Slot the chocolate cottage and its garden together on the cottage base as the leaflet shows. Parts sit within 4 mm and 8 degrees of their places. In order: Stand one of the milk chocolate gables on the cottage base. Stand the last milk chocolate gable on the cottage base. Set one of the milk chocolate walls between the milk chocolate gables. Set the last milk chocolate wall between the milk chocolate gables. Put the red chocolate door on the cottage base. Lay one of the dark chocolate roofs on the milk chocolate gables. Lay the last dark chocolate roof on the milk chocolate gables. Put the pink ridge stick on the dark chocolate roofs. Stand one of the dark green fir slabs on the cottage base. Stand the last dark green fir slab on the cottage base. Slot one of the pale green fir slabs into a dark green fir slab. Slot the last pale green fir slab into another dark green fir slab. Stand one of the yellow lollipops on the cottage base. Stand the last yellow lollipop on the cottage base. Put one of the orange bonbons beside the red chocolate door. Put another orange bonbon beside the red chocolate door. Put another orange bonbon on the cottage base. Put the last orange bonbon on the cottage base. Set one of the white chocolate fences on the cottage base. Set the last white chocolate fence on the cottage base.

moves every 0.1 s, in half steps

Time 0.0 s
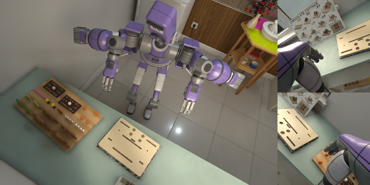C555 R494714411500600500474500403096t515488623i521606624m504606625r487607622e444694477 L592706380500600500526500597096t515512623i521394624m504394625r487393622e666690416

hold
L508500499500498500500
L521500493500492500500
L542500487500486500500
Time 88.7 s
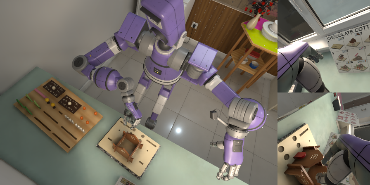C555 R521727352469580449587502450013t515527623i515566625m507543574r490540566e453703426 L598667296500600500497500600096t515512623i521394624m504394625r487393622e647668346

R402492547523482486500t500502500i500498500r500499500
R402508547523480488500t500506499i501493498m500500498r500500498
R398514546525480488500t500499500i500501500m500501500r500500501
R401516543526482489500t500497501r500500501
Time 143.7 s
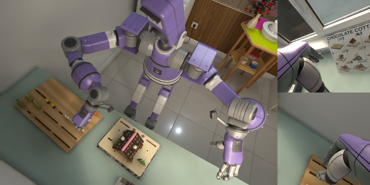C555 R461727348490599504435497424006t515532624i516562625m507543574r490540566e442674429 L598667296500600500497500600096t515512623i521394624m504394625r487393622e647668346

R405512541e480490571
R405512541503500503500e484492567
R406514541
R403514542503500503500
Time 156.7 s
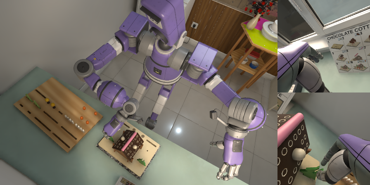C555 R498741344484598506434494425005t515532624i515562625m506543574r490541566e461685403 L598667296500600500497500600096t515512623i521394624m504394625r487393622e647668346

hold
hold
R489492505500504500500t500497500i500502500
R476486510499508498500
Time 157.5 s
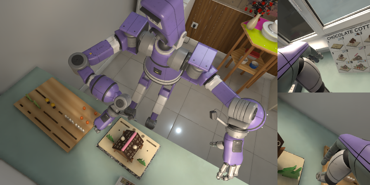C555 R484738350488599506423494437009t515529624i516564625m506543575r490541566e452683413 L598667296500600500497500600096t515512623i521394624m504394625r487393622e647668346

R403500544493532494500e456494577 L500500500
R404502546493532494500e463494574
R406502545494532496500e468492574
R405504543494532496500e473494572
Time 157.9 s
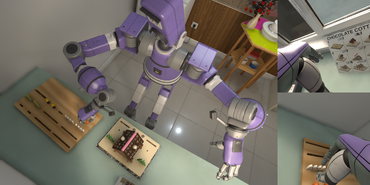C555 R463738360494600503409495458009t515529624i516564625m506543575r490541566e444682429 L598667296500600500497500600096t515512623i521394624m504394625r487393622e647669346

R405502543492532497500e478492572
R406502545492532497500e482490568
R402502547492532497500e486488566
R404504546492532497500e490490560
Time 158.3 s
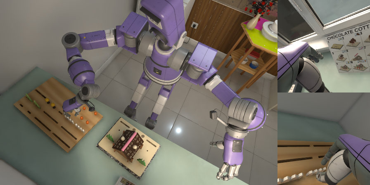C555 R442739369497600498402497481009t515529624i516564625m506543575r490541566e439680444 L598667296500600500497500600096t515512623i521394624m504394625r487393622e647669346

R406502545491532499500e494490554
R405502543491532499500
R405502543491532499500
R406504545491532499500
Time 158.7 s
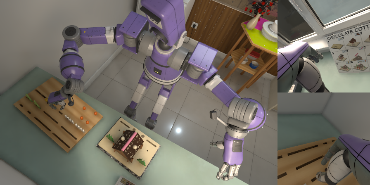C555 R421739378497600492400498506009t515529624i516564625m506543575r490541566e439678455 L598667296500600500497500600096t515512623i521394624m504394625r487393622e647668346

R404502546490532502500
R409504546490530502500
R406502545490532502500
R410502544492532501500e499492507
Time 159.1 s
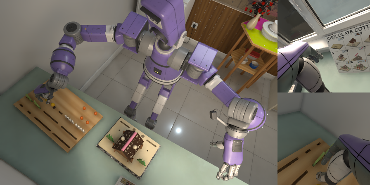C555 R400740388495599486404499530009t515529624i516564625m506543575r490541566e439677461 L598667296500600500497500600096t515512623i521394624m504394625r487393622e647668346

R406502545493532503500
R408502544491532504500
R421502539493528503500
R429502533495524504500
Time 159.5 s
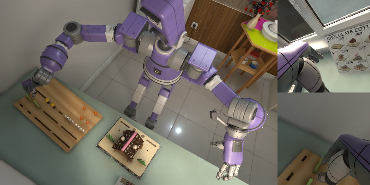C555 R380740397490598482414501551009t515529624i516564625m506543575r490541566e439677460 L598667296500600500497500600096t515512623i521394624m504394625r487393622e647669346

R451502522495516504500
R469500513497510503500
R485500506499506503500
hold
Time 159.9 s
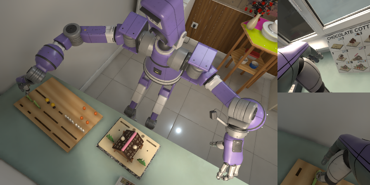C555 R372741400486597481419500559009t515529624i516564625m506543575r490541566e439678458 L598667296500600500497500600096t515512623i521394624m504394625r487393622e647669346

hold
hold
R501510502
R501520502
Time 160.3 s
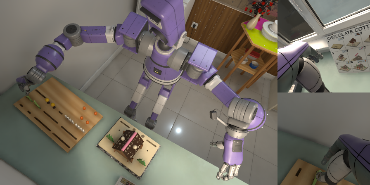C555 R372742401486597481419500559009t515529624i516564625m506543575r490541566e439678458 L598667296500600500497500600096t515512623i521394624m504394625r487393622e647669346

R500528500
R500530500
R501528502
R501522502
